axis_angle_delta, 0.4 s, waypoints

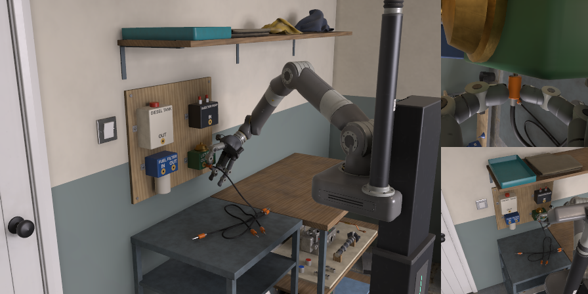R 738 -2 1008, 23 81 -54, 9 -57 -82, 12, tips 0 -19 157, 30 94 176, 0 17 161, -30 95 176. Camera -529 1396 1600, 63 -73 -26, -76 -65 -1

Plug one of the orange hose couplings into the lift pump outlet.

position: -1.4 0.3 -0.4; rotation: 0.06 0.81 -0.58 1.5; gripper: 1.7; thumb: 0.0 -0.2 0.0; index: 0.0 1.1 -0.6; middle: 0.0 0.3 -0.1; ring: 0.0 1.1 -0.6
